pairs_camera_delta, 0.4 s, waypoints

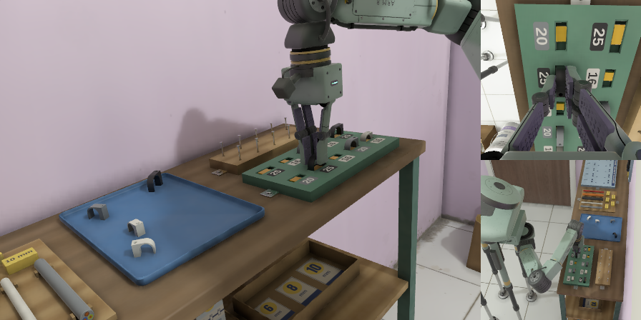R 130 -13 660, 12 93 33, -69 -16 70, 11. Base. Camera 268, -13 -93 -33

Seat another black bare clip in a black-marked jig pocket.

position x=+0 y=+1 z=+0 grip=+17 | base forward=+0 left=+0 turn_left=+0.0
